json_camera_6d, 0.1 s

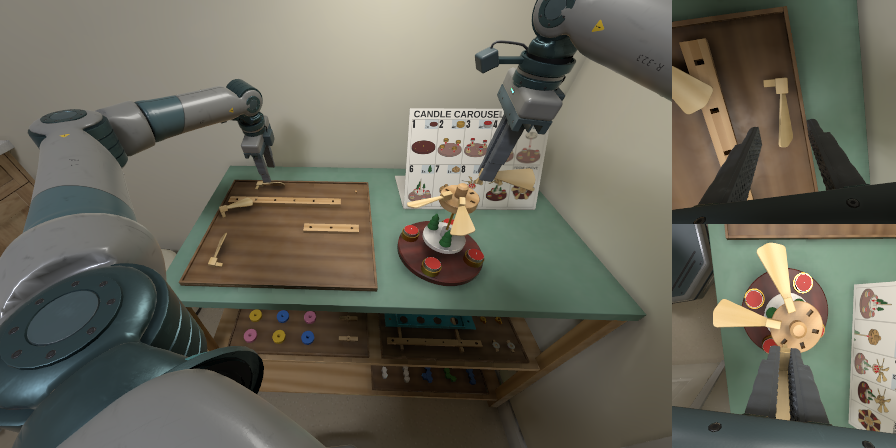R 298 -103 535, -1 67 75, 21 -73 65, 11. L -219 -171 886, 3 53 85, 8 -85 53, 55. Base. Head 40 43. Camera 567, 0 -73 -68
{"right": {"position": [0.298, -0.103, 0.535], "rotation": [-0.977, -0.167, 0.130, 0.211, -0.727, 0.654], "gripper": 0.011}, "left": {"position": [-0.219, -0.171, 0.886], "rotation": [-0.996, -0.055, 0.065, 0.081, -0.847, 0.526], "gripper": 0.055}, "base": [0.000, 0.000, 0.000], "head": [0.698, 0.749]}

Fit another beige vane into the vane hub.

{"right": {"position": [0.302, -0.092, 0.552], "rotation": [-0.844, -0.384, 0.374, 0.536, -0.598, 0.596], "gripper": 0.000}, "left": {"position": [-0.219, -0.171, 0.886], "rotation": [-0.996, -0.054, 0.065, 0.080, -0.846, 0.527], "gripper": 0.055}, "base": [0.000, 0.000, 0.000], "head": [0.698, 0.749]}
